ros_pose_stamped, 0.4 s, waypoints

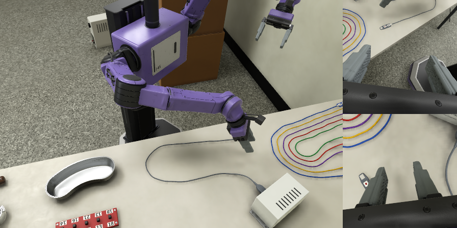R 645 -113 887, 50 19 -84, 36 -93 0, 45. L 494 240 1111, 10 -75 -65, -99 -15 3, 94. Base. Camera 782 -755 1672, -44 53 -73, 77 64 0
right_pose: {position: {x: 0.6446, y: -0.1132, z: 0.8868}, orientation: {x: -0.944, y: -0.175, z: -0.276, w: 0.051}}
right_gripper: {position: 0.0449}
left_pose: {position: {x: 0.4937, y: 0.2405, z: 1.1111}, orientation: {x: 0.693, y: -0.588, z: 0.309, w: 0.280}}
left_gripper: {position: 0.0940}
base: {forward: 0.0000, left: 0.0000, turn_left: 0.000}

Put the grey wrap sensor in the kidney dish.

right_pose: {position: {x: 0.5839, y: -0.0489, z: 0.8761}, orientation: {x: -0.882, y: -0.370, z: -0.268, w: 0.112}}
left_pose: {position: {x: 0.4938, y: 0.2402, z: 1.1111}, orientation: {x: 0.693, y: -0.588, z: 0.309, w: 0.280}}
